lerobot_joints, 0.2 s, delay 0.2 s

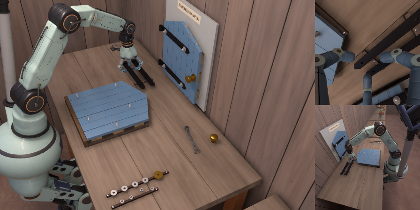R joints -17 21 90 -6 56 4, 498 145 95, 6 -1 -100, 96 27 5, 50, tips 0 -33 135, 28 16 134, -28 17 134. Torso joints 207. Base. Camera -29 -1202 1070, 35 68 -65, 89 -45 2
{"j1.pos": -17.0, "j2.pos": 21.3, "j3.pos": 90.0, "j4.pos": -5.6, "j5.pos": 56.2, "j6.pos": 3.8, "grip.pos": 35, "thumb_x.pos": 0.0, "thumb_y.pos": -33.1, "thumb_z.pos": 134.9, "index_x.pos": 28.0, "index_y.pos": 16.5, "index_z.pos": 133.9, "middle_x.pos": -28.4, "middle_y.pos": 16.5, "middle_z.pos": 133.6, "t1.pos": 207.2, "forward.pos": 0.0, "left.pos": 0.0, "turn_left.pos": 0.0}

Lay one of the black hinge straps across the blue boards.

{"j1.pos": -21.4, "j2.pos": 30.4, "j3.pos": 77.4, "j4.pos": -5.8, "j5.pos": 59.0, "j6.pos": 22.4, "grip.pos": 35, "thumb_x.pos": 0.0, "thumb_y.pos": -33.0, "thumb_z.pos": 134.8, "index_x.pos": 28.4, "index_y.pos": 16.6, "index_z.pos": 134.4, "middle_x.pos": -28.4, "middle_y.pos": 16.7, "middle_z.pos": 133.7, "t1.pos": 207.1, "forward.pos": 0.0, "left.pos": 0.0, "turn_left.pos": 0.0}
